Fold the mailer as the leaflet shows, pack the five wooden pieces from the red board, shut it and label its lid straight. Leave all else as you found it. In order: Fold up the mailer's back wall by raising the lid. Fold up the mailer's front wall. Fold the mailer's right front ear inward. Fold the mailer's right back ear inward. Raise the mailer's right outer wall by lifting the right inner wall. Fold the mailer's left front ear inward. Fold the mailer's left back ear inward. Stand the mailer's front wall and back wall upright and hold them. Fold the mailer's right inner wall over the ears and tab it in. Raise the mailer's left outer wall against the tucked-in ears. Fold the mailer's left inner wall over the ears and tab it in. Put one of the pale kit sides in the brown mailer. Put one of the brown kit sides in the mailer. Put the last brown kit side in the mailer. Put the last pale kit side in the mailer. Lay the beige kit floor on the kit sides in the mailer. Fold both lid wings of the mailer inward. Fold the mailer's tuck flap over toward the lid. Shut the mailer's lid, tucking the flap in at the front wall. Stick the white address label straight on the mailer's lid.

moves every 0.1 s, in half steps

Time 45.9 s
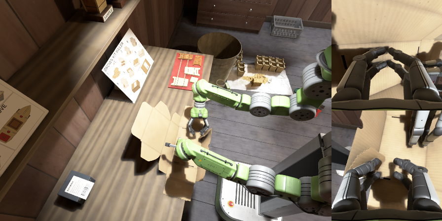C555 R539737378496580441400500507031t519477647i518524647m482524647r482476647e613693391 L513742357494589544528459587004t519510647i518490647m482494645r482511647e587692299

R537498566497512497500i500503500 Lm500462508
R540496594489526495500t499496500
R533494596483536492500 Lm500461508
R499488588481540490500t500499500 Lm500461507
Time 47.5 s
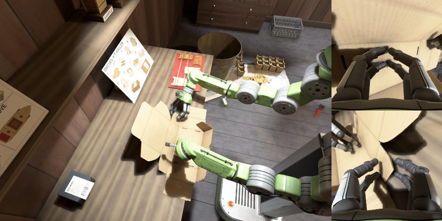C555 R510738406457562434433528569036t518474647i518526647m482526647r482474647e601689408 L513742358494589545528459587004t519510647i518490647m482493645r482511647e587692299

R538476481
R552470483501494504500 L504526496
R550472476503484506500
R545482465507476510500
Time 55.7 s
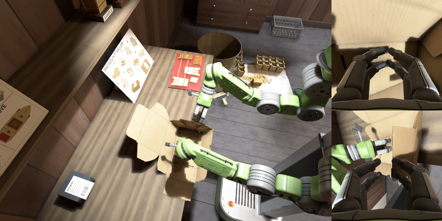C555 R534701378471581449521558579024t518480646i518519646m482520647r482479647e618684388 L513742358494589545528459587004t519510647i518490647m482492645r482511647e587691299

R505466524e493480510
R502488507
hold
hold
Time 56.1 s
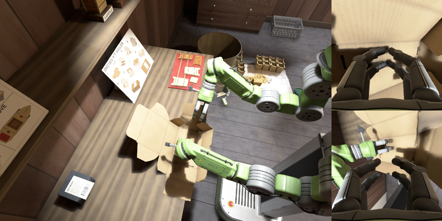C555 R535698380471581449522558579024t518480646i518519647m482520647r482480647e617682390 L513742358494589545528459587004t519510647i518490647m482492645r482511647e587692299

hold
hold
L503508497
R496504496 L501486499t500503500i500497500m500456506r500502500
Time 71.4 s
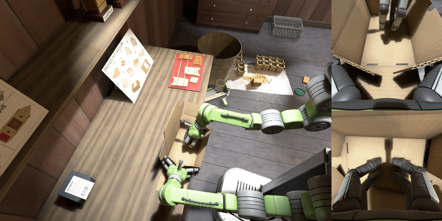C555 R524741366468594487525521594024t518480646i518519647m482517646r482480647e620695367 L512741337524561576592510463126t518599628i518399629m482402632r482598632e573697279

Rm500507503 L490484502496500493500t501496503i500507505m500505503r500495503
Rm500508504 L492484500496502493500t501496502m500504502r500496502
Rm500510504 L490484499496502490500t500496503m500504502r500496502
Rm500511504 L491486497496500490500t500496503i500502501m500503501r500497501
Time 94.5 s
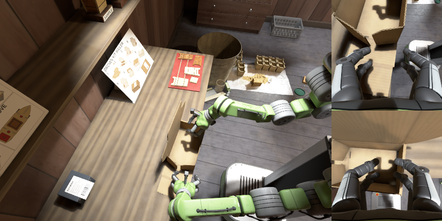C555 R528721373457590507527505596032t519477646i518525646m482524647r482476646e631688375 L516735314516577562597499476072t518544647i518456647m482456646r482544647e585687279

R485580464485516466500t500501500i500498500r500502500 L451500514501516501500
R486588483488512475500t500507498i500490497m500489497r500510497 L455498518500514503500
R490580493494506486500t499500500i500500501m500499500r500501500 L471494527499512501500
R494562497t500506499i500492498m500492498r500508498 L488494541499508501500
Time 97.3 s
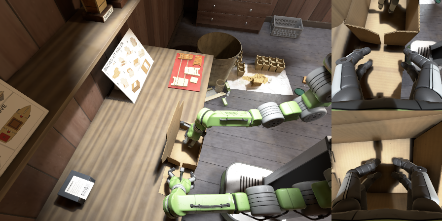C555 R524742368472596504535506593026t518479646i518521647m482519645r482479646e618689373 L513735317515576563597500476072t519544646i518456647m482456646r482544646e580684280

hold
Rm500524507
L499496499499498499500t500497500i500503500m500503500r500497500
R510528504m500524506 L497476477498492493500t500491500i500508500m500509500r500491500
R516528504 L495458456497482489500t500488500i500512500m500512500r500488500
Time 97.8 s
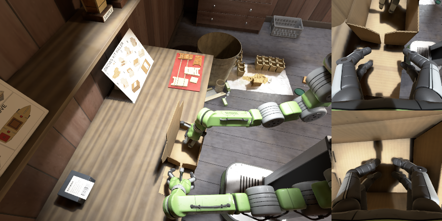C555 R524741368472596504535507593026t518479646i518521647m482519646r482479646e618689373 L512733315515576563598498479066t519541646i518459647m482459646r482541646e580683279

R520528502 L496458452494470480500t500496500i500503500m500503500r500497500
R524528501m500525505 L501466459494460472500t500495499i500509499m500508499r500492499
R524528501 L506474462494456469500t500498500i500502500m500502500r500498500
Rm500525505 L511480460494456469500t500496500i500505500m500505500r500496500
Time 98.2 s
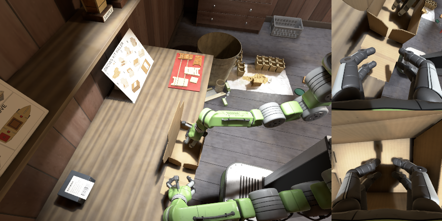C555 R526741368471596504535507593026t518479646i518521647m482520646r482479646e620689373 L512726305512577563598480506049t519533646i518468646m482468646r482533646e581677275

Rm500525505 L513488460491456469500t500497500i500506500m500505500r500495500
Rm500525505 L516496460491456469500t500490498i500516496m500516496r500484497
Rm500526505 L520504461492456468500t500499500i500502500m500502500r500499500
L522508463494456469500t500501501i500496501m500496501r500503501
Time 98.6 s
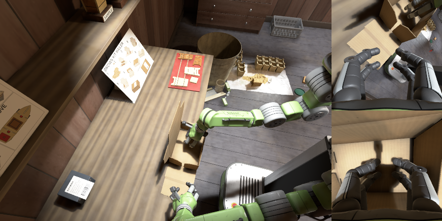C555 R526741368471596504535507593026t518479646i518521647m482520646r482479646e620689373 L515725296509578562583460538032t519526645i518478645m482478644r482523645e585673273

L523512464492454470500
L523516467491454469500m500496501
R513530504m500526504 L522520468492456468500
L519526471494456469500
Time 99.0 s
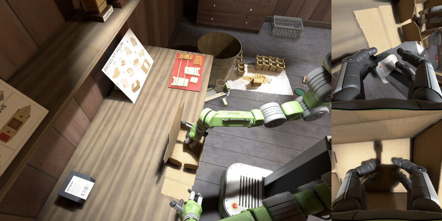C555 R526741368471596504535507593026t518479646i518521647m482520647r482479646e620689373 L519728288506579560554446565043t519530647i518470647m482470647r482530646e589672271

Rm500527504 L515536478494460472500
L512544487492466476500
L506530494494478486500
hold
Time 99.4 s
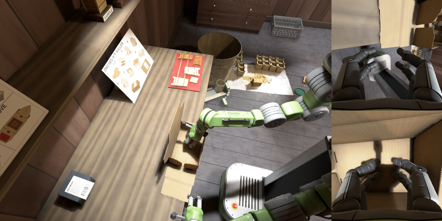C555 R526741368471596504535507593026t518479646i518521647m482521647r482479646e620689373 L521736284505581559527442577043t519530647i518470647m482470647r482530646e591674270

hold
L501498504
L501506504
Rm500527504 L503536500500498500500
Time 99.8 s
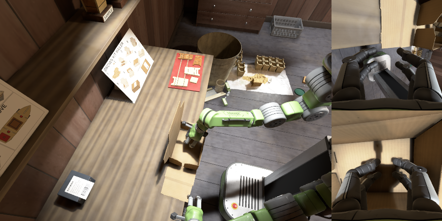C555 R526741368471596504535507593026t518479646i518521647m482521646r482479646e620689373 L522737285505581558527443578043t519530647i518470647m482470647r482530646e591674270

L506560500
L510546518500498500500
L512516539
L514500552
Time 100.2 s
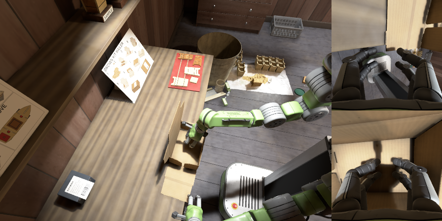C555 R526741367471596504535507593026t518479646i518521647m482521646r482479646e620689373 L523746288505581559525442578043t519530647i518470647m482470647r482530646e593678272

L512498551
L508506532
L504508513
L500474503
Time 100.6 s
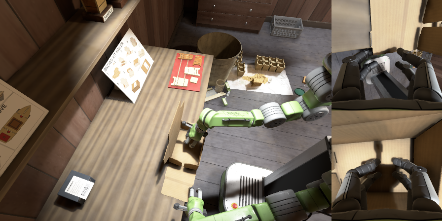C555 R526741368471596504535507593026t518479646i518521647m482521646r482479646e620689373 L525746295504581558525443578043t519530647i518470647m482470647r482530646e596679274

L499434501
L492416511
L484418526
L478422537
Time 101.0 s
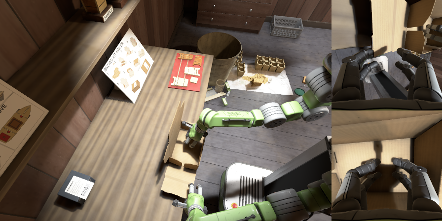C555 R526741368471596504535507593026t518479646i518521647m482521646r482479646e620689373 L523731297504581558525443578045t519530647i518469647m482470647r482530646e596677275

L475426546
L478430554
L480436561i500502499
L483444570
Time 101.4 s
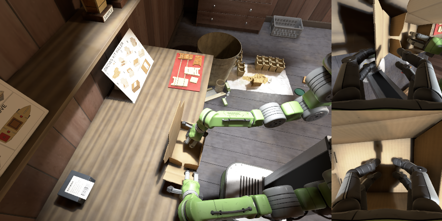C555 R526741367471596504535507593026t518479646i518521647m482521646r482479646e620689373 L518716308504581558525443578045t519530647i518469647m482469647r482530646e591674278

L487450574t500497500i500504500r500497500
L501460574t500495500i500508500r500492500
L517470572i500510500r500495500
L524484573t500495500i500499500r500495500
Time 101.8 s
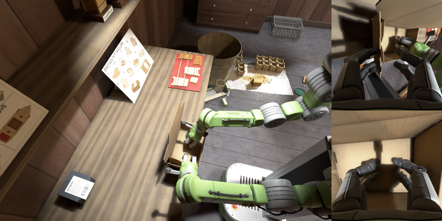C555 R526741368471596504535507593026t518479646i518521647m482521646r482479646e620689373 L518708323504581558525443578035t519525647i518475647m482470647r482525647e590673283

L526494574t500495500r500495500
L526506574t500499500i500502500m500502500r500499500
Rm500526505 L523518572t500496499i500512498m500509498r500493498
L521532567m500509498
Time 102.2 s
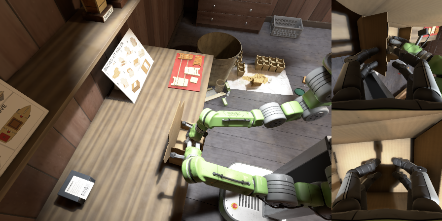C555 R526741368471596504535507593026t518479646i518521647m482521646r482479646e620689373 L523709338504581558525443578029t519522646i518477646m482471646r482521646e593676288

L518540559t500495499i500510498m500511498r500492498
L513528538t500495498i500508498m500511498r500493498
L504506513t500494498i500508498m500510498r500493498
L494482480t500503501i500494502m500500502r500506502
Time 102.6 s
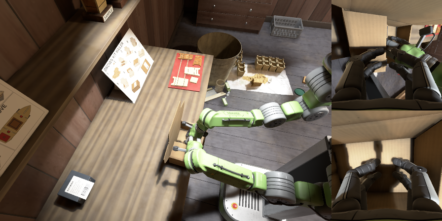C555 R526741368471596504535507593026t518479646i518521647m482521646r482479646e620689373 L525714346504581558525443578011t519515644i518489644m482483644r482512644e595679290

L486462456m500497503r500508503
L483450448m500494504
L485448449
L483448451m500498502
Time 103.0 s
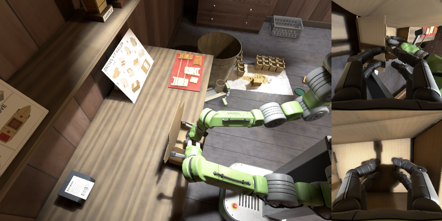C555 R526741368471596504535507593026t518479646i518521647m482521646r482479646e620689373 L522704335504581559525442578023t519520646i518481646m482479647r482519646e592675287

L484452454
L491468472
Lm500502498
hold
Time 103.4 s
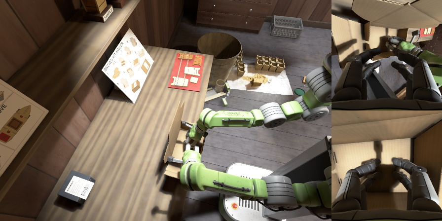C555 R526741368471596504535507593026t518479646i518521647m482521646r482479646e620689373 L520698328504581558525443578023t519520646i518480646m482479648r482520646e589672285

hold
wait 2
L501500504
L500500506
hold
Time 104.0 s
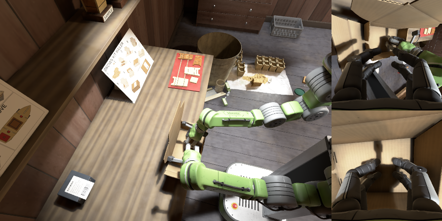C555 R526741368471596504535507593026t518479646i518521647m482521646r482479646e620689373 L520698329504581558525443578023t519520646i518480646m482480646r482520646e589672285

hold
hold
L488512472507498501500
L473524441514494503500
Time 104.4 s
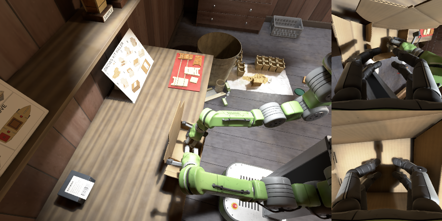C555 R526741368471596504535507593026t518479646i518521647m482521646r482479646e620689373 L518699325503579561525440576024t519520646i518480646m482480646r482520646e589672284

L466530429517492502500
L466528429517492505500
L467530430517492505500
L467530430516492504500
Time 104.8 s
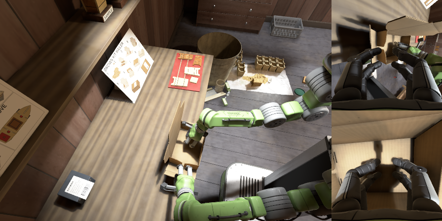C555 R526741368471596504535507593026t518479646i518521647m482521647r482479646e620689373 L510706309497570571522431569024t519520646i518480646m482480646r482520646e587676276

L468532433516492504500
Rm500527504 L468536436516492504500
L476552447513492504500
L487564465513492504500
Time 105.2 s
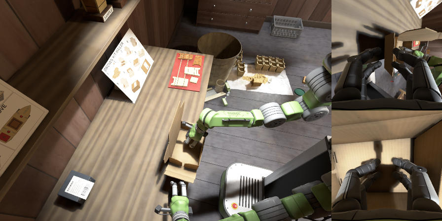C555 R526741367471596504535507593026t518479646i518521647m482521647r482479646e620689373 L504715296492562578520424562024t519520646i518480646m482480646r482520646e583680269

L500572497
L509566525t500503500i500496500m500497500r500504500
L514528544496498501500t500509500i500491500m500491500r500509500
Rm500526504 L514486552494498503500t500514500i500486500m500486500r500514500
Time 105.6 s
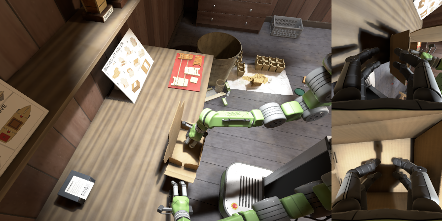C555 R526741367471596504535507593026t518479646i518521647m482521646r482479646e620689373 L505724302490560579520423561035t519526646i518475646m482475647r482525647e585686270

L514466555493498504500t500517500i500483500m500483500r500517500
L515468556493498504500
L514472558494498506500
L515478559494496506500
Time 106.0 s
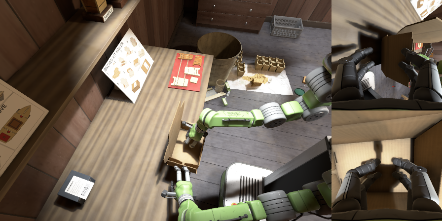C555 R526741367471596504535507593026t518479646i518521647m482521646r482479646e620689373 L508718313486564576522427565063t519540646i518461646m482461646r482538646e592686276

L515488562496496504500
L517496563496498504500r500502500
L517504563497498503500r500502500
L517512560499498504500r500502500
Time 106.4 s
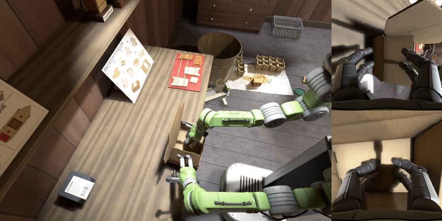C555 R526741367471596504535507593026t518479646i518521647m482521646r482479646e620689373 L511718326483565574522430568064t519540646i518460646m482460646r482540646e597688280

L514522555499498504500
L511530549499496504500
L505530535495492511500
Rm500526505 L498524520489490517500
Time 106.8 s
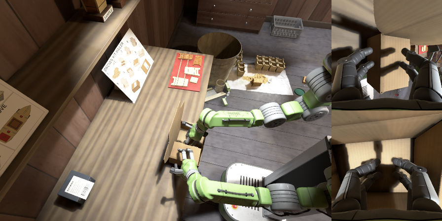C555 R526741367471596504535507593026t518479646i518521647m482521646r482479646e620689373 L512724334475566571524433571064t519540646i518460646m482460646r482541646e603692283

L495520514485488519500
L495520511485488519500r500499501
Rm500525504 L497514509490492513500
hold
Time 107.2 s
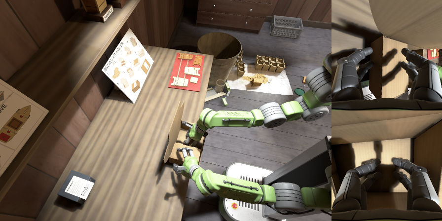C555 R526741368471596504535507593026t518479646i518521647m482521646r482479646e620689373 L511727336464568563526442577064t519540646i518460646m482460646r482542647e608695284

Lr500497500
L500502500499500501500
Rm500526505 Lr500496500
hold
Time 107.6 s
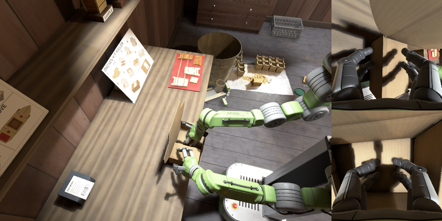C555 R526741368471596504535507593026t518479646i518521647m482521646r482479646e620689373 L511727336464568563526442577064t519540646i518460646m482460646r482542647e609695284

Lr500495500
L501500504497500500500t500499500i500501500m500501500r500498499
L499506507490498507500t500495500i500507500m500507500r500493499
L496514513483494514500t500493500i500510499m500510499r500491499
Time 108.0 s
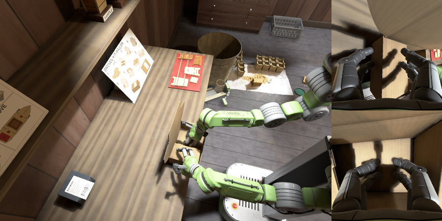C555 R526741368471596504535507593026t518479646i518521647m482521646r482479646e620689373 L511728336461570560527447580058t519537646i518464646m482464646r482540646e609695284

L496518516478494517500t500500501i500499500m500499500r500497500
L495516514478494517500t500499500i500500501m500500501r500501500
L495518511479496516500r500497500
L496518507482498513500i500501500m500501500r500495501
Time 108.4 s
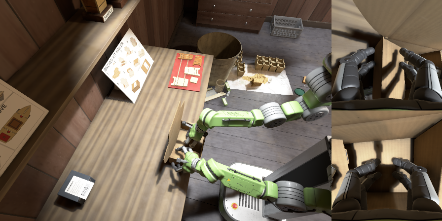C555 R526741368471596504535507593026t518479646i518521647m482521646r482479646e620689373 L509732338450573547530463588055t519535646i518465647m482465647r482539646e612697286

L497518506483498512500r500493501
L497518503482498510500t500498500i500503499m500503499r500499500
L497518503483498509500t500495500i500505500m500505500r500502500
L497514500483498506500i500505500m500505500
